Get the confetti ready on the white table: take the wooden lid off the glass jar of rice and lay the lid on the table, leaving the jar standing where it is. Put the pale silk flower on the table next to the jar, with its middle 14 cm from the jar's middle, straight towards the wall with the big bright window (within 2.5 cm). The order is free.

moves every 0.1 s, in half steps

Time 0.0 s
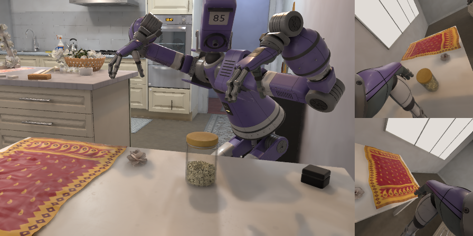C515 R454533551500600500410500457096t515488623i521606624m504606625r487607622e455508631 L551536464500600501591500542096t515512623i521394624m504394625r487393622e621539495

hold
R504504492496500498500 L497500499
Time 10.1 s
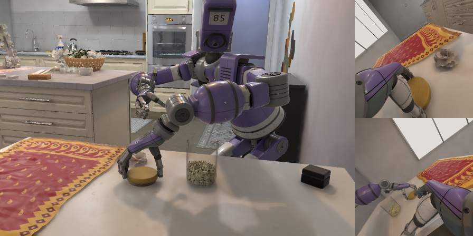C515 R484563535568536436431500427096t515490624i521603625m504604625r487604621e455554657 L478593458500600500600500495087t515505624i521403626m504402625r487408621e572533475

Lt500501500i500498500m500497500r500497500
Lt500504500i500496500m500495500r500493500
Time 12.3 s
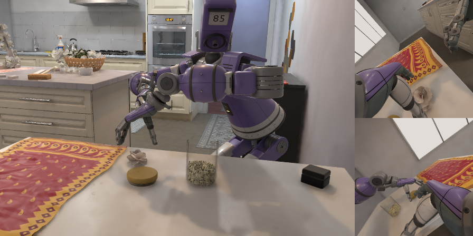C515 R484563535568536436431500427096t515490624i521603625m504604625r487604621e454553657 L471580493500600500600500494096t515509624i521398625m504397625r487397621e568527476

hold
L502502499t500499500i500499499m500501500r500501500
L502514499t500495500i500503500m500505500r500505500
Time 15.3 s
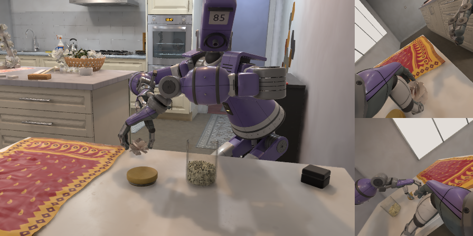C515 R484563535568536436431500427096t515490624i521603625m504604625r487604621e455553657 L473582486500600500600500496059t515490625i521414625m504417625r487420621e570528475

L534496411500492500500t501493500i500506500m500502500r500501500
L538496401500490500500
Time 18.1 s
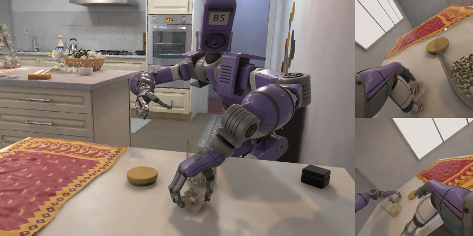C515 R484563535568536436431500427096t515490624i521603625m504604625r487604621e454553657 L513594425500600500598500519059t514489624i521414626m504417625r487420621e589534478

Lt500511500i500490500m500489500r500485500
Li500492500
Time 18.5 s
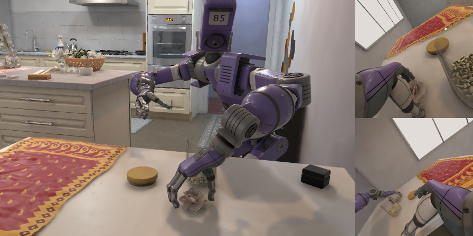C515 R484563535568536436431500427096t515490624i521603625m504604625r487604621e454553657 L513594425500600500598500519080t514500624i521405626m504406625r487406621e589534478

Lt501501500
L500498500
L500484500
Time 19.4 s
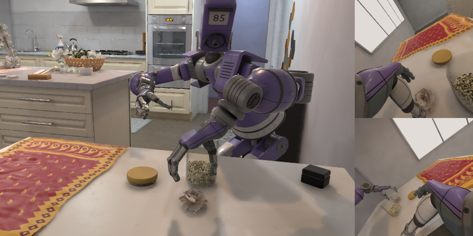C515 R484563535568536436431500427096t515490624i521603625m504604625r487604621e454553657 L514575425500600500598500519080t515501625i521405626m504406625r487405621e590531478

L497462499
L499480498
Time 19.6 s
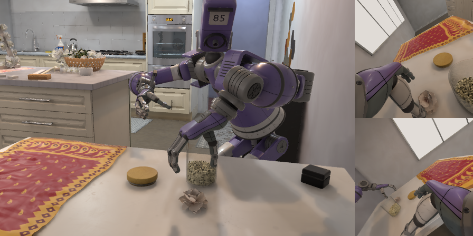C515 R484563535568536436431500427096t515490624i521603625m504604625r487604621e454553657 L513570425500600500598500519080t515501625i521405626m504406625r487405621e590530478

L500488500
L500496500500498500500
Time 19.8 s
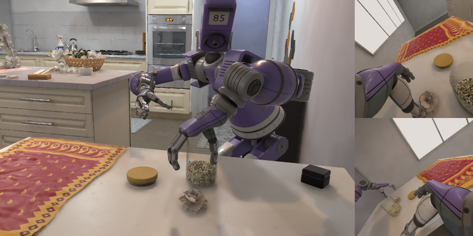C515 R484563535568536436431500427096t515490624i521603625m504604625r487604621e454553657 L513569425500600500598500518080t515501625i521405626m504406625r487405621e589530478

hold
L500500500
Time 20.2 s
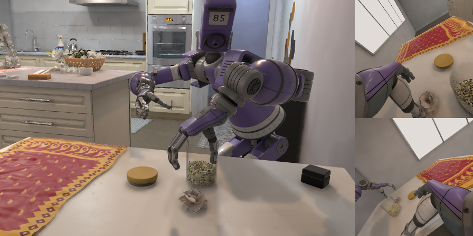C515 R484563535568536436431500427096t515490624i521603625m504604625r487604621e454553657 L513569425500600500598500519080t515501625i521405626m504406625r487405621e590530478

hold
hold
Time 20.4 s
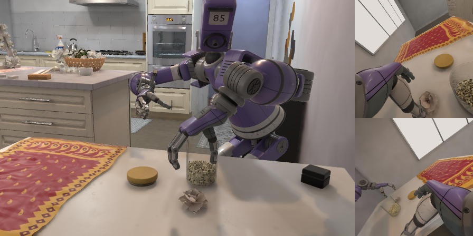C515 R484563535568536436431500427096t515490624i521603625m504604625r487604621e454553657 L513569425500600500598500519080t515501625i521405626m504406625r487405621e590530478

hold
hold
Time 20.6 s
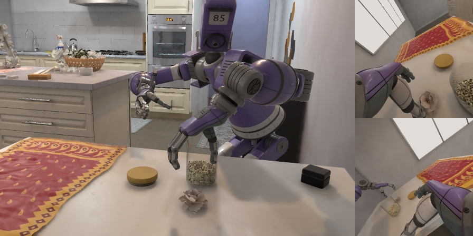C515 R484563535568536436431500427096t515490624i521603625m504604625r487604621e454553657 L513569425500600500598500519080t515501625i521405626m504406625r487405621e590530478

done
